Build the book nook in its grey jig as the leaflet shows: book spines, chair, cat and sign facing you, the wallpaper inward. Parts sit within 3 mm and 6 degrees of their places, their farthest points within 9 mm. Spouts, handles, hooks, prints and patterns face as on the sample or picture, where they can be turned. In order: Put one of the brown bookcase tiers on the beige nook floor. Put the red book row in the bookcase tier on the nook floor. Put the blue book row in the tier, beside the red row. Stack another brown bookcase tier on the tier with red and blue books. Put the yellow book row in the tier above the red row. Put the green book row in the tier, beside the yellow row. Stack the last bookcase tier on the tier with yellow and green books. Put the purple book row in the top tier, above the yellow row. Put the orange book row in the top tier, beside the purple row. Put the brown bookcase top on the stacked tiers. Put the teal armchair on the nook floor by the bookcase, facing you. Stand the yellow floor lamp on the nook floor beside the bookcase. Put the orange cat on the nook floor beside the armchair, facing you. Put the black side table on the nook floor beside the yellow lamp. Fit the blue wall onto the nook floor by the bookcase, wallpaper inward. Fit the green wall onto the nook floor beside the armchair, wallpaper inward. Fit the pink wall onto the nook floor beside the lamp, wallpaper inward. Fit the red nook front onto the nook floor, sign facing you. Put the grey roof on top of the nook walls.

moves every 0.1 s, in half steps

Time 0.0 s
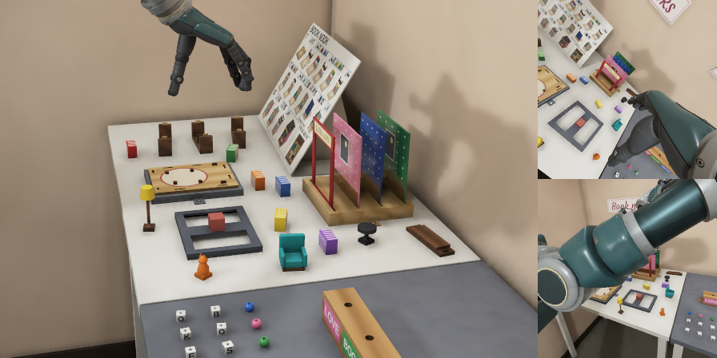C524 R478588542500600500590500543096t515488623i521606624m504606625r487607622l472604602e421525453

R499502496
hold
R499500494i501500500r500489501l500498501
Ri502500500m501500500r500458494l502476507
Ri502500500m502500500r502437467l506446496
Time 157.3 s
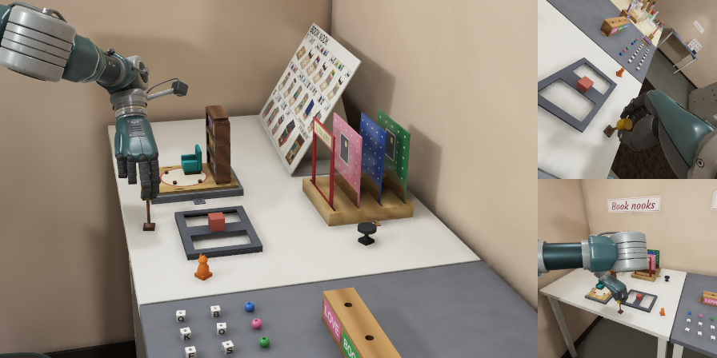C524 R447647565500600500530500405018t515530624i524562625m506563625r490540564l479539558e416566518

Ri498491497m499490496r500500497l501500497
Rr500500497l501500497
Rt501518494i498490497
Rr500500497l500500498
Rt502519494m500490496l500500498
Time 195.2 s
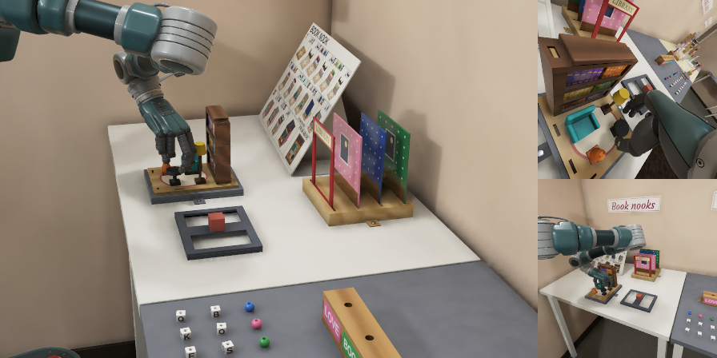C524 R456649607501600500571500430047t515516624i524577625m506578625r490541565l478540559e467573556

R522458472l501499501e496458454
R545452461500490500500
R562446458500480500500t500502500i500497500m500497500
R580444464500474500500t500508500i500492500m500491500
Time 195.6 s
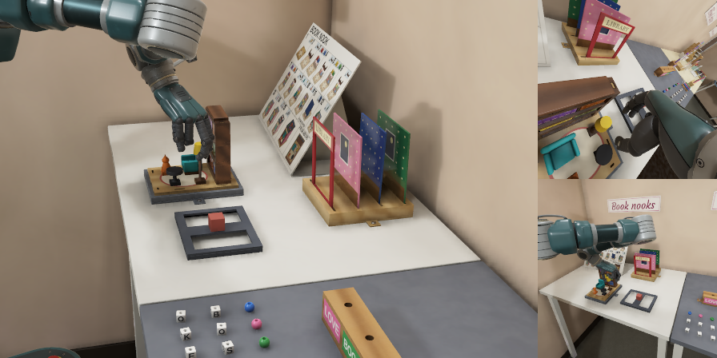C524 R467638599500600500577500437044t515517624i524576625m506576625r490540566l479539560e464563542

R590446475500470500500t500512500i500488500m500488500
R595450486500468498500t500511500i500488500m500488500
R599454495500468498500t500509500i500495500m500494500
R600458499498468500500t500502500i500496500m500496500e480476469
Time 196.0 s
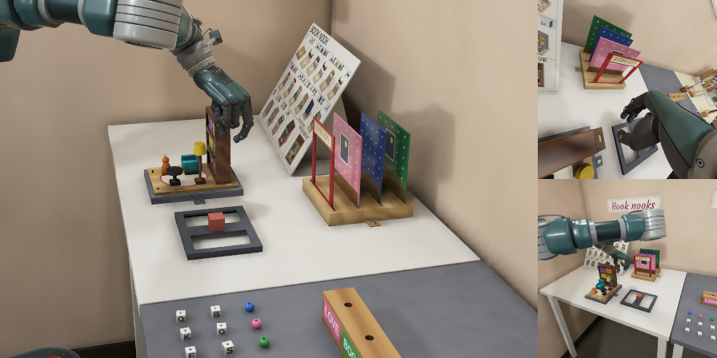C524 R489628596500600501590500456019t515530624i524564625m506564626r490540566l479539560e457557528

R602460504500468500500t500502500
R601462508500468498500m500498499
R601464508500468498500t501509498i499495499m500495498r500500498l500501498
R603464508500468498500t499500500i500499500m500499500r500500501l500501500
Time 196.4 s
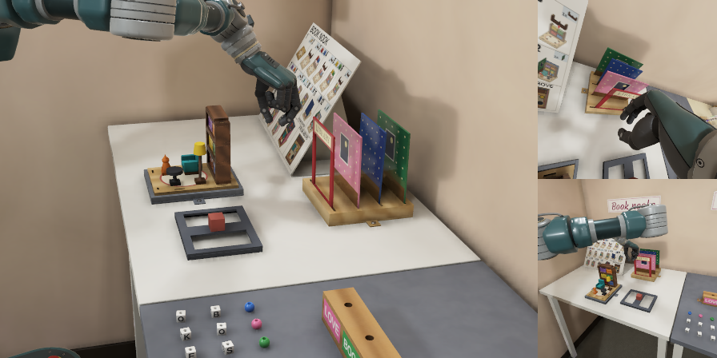C524 R512619597500600500598500479011t516534623i524560625m506560624r490540565l479539559e455554526

R603466506500468500500t500505499i499497499m500497499r500500499l500500499e509486516
R605474505500468500500t499497501i500502500m500502501r500500501l500500501
R607480505500468498500
R608488503500468498500
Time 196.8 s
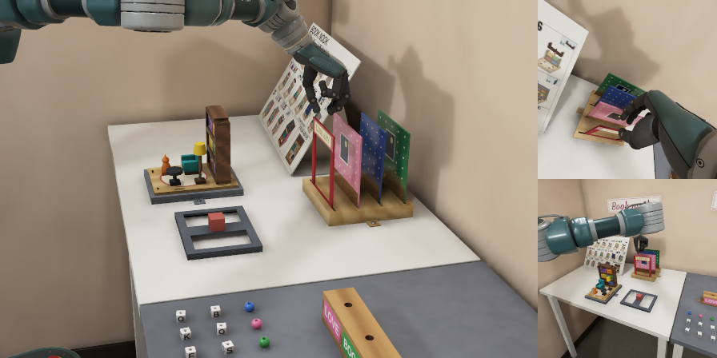C524 R535614597499600500600501503014t515532624i523561625m506561625r490540566l478539560e458551531

R606492503500468498500
R593496504500472498500
R577500505500476498500e528510557
R550506505500484498500e521510545
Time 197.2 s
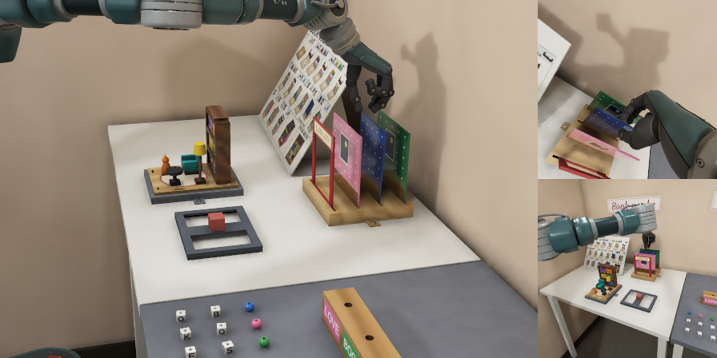C524 R555613597500600500597500523015t515532624i523562625m506561625r490540566l478539560e464553541

R526510504500492498500
R508510502
hold
hold
hold
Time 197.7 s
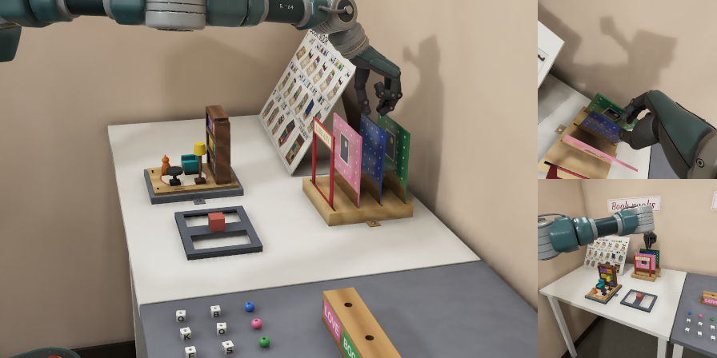C524 R557615597500600501597500525015t515532624i523562625m506561625r490540566l478539560e465554545

hold
hold
hold
R493498503500498500500
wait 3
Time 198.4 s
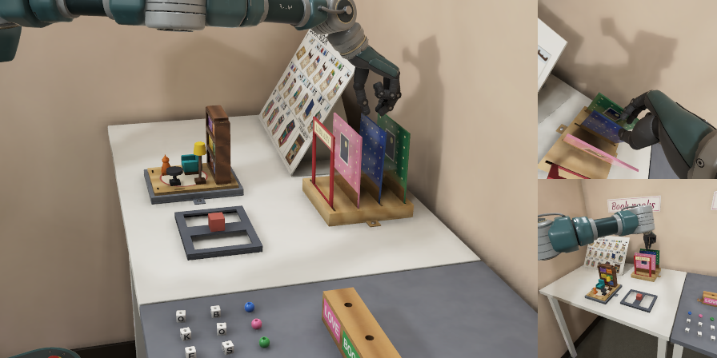C524 R557615598500600501597500525015t515532624i523562625m506561625r490540566l478539560e465554544

R497510503498500502500
R496522507
R496530507498500502500
R497532503
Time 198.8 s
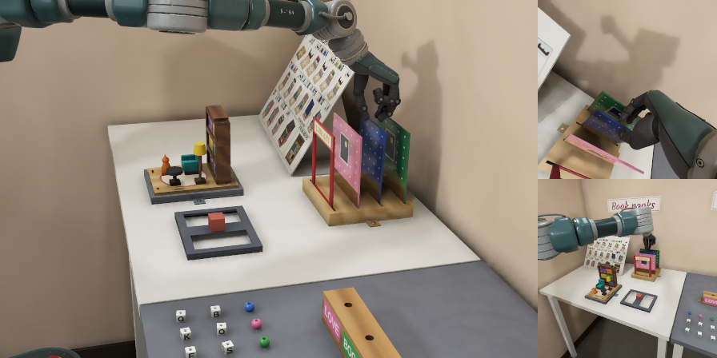C524 R557619599499600499597501526015t515532624i523562625m506561625r490540566l478539560e466556547

R496528501
R496518501
R496508501
hold
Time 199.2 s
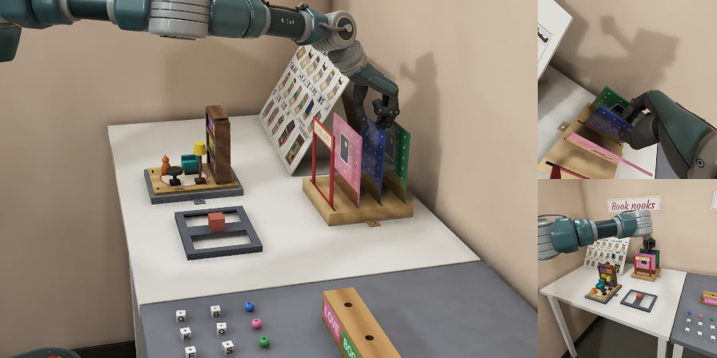C524 R557624599499600499597502525015t515532624i523562625m506561625r490540566l478539560e466558547

hold
Rt500502500i500498500m500497500
Rt500505500i500496500m500495500
Rm500495500
Rt500504500i500496500m500495500
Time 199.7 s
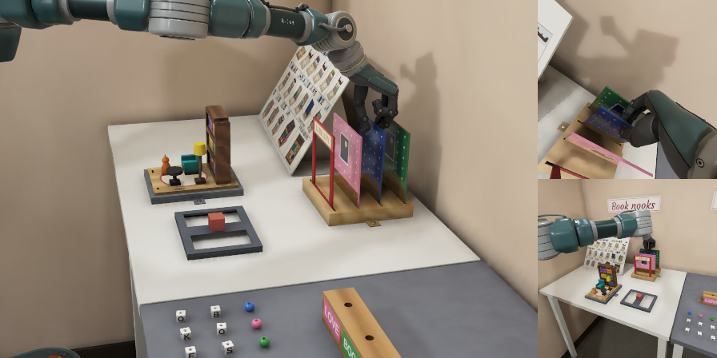C524 R557624599499600499597502525007t515536624i524558625m506557625r490540566l478539560e466558547

Rt500504500i500496500m500495500
Rt500504500i500496500m500495500
Rt500501500i500495500m500499500
Rt500499500i500495500
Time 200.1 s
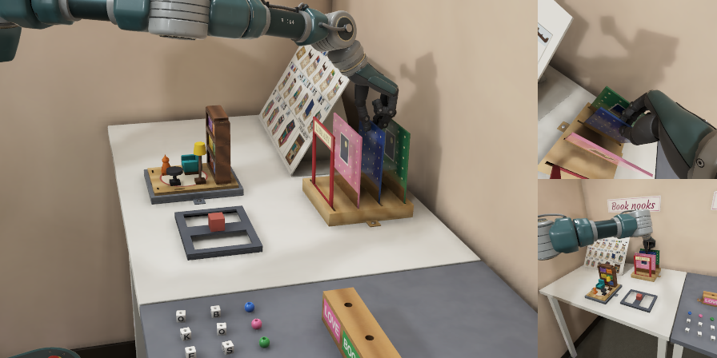C524 R557624599499600499597502526002t515537625i524554626m506554626r490540566l478539560e466558547

Rt501506498i499499499m500496498l501500499
Rt501514496i499497498m499493497r500500497l501500498
Rt502519493i498496497m499492496l501500497
Rt502517494i499494497r500500497
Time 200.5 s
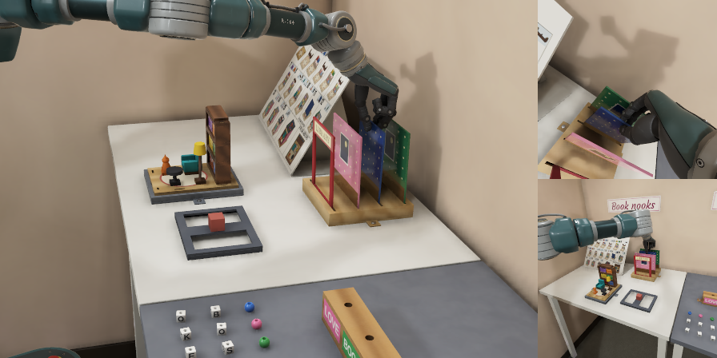C524 R557624599499600499597502526000t515539624i523554625m506553626r490540563l479540557e466558547

Rm500491495r500500497l501500497
Rr500500497
Rm499491496r500500497l500500498
R496494501t501515494r500500497l500500498
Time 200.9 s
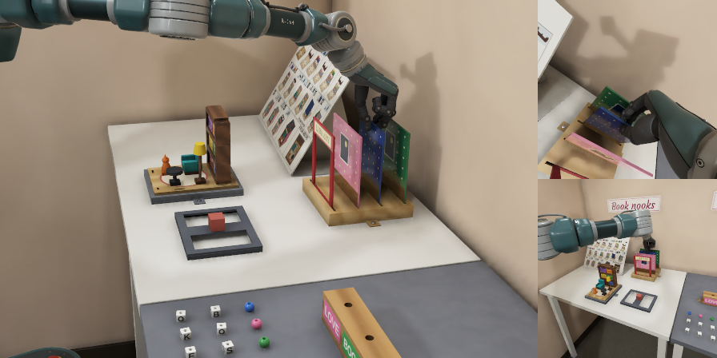C524 R557624599499600499597502526000t515539624i524553625m507553625r490540560l479540555e466558547

R496480501
R496464501r500501497l500501498
R496450501
R496440501e498476500
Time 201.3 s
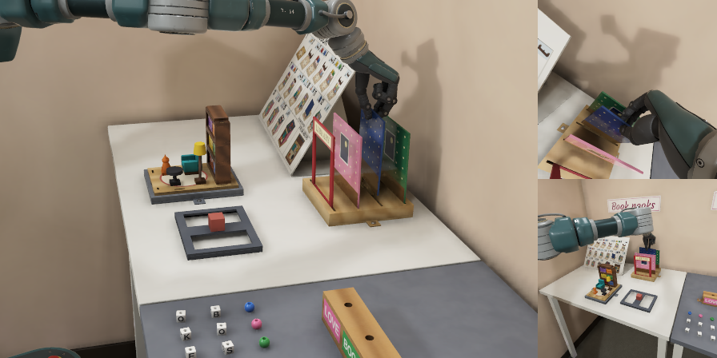C524 R557618599499600499597501526000t515539624i524553625m506553626r490541557l479540552e466556546

R495422503r500501499l500501499e500468502
R493406505e500468502
R488396508e498464502
R483394513r499501499l500501499e499462506
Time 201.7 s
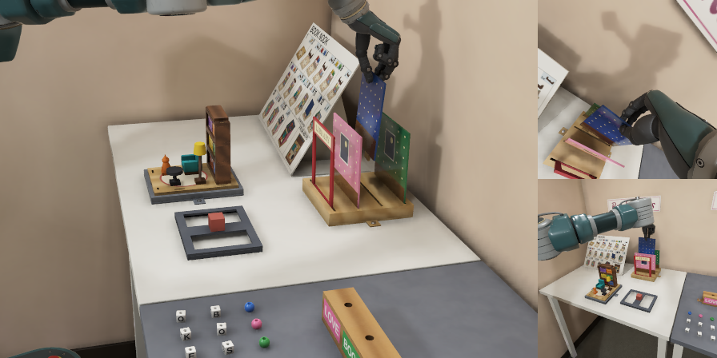C524 R556596600499600499597501525000t515539624i524554625m506553626r490541557l478541552e465548545

R473396521e497462505
R461404528e494466501
R444422533502500502500e493470494
R425442533501500506500e485472482
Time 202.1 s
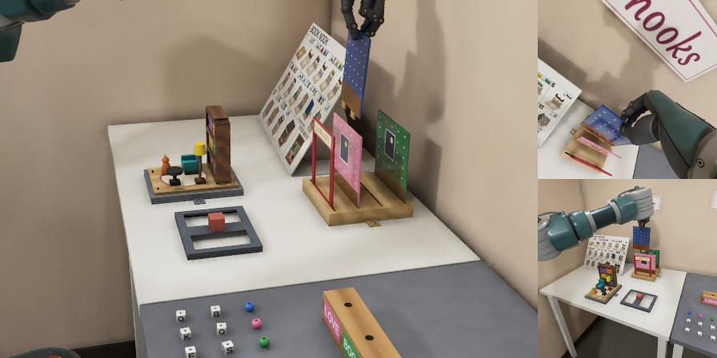C524 R546578606498600500597502526000t515539624i524554625m506553626r490542556l478542551e463540544

R408468527502502509500
R399490521504502511500
R404518516504500511500
R417542517501500513500
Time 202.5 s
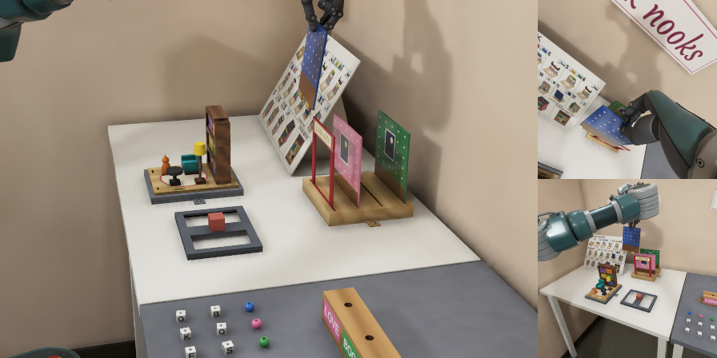C524 R528577610492600501597507525000t515539624i524554625m506553626r490542556l478542551e459538536

R426564521503500513500
R431576526503500513500
R431580526503500513500e498520489
R431580526504500511500e499516494
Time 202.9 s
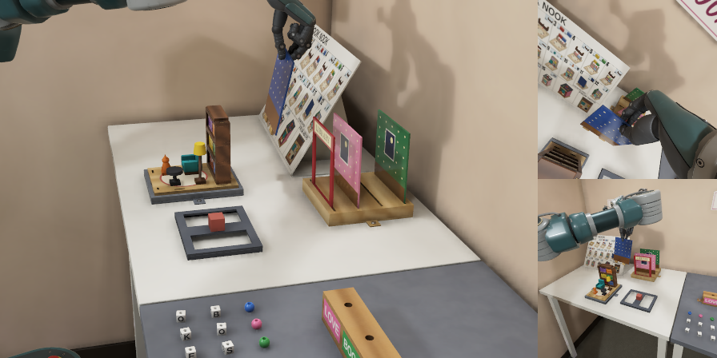C524 R511594615482598504595516525000t515539624i524554625m506553626r490542556l478542551e458543533

R429580523502502511500
R431580524502502509500
R435574525
R442566520502500502500
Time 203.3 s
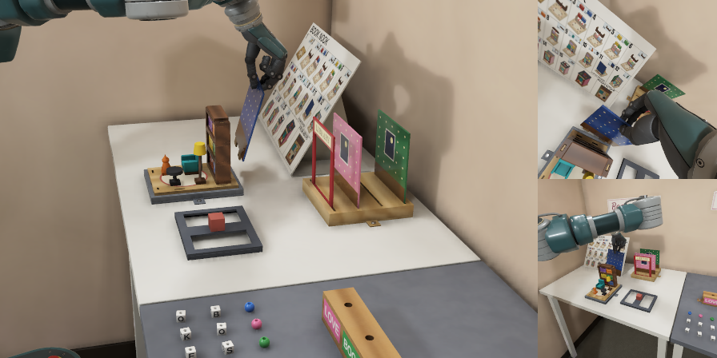C524 R498611621478597505595520524000t515539624i524554625m506553626r490542556l478542551e459547533

R460548514
R478532507
R491516504
R496504501
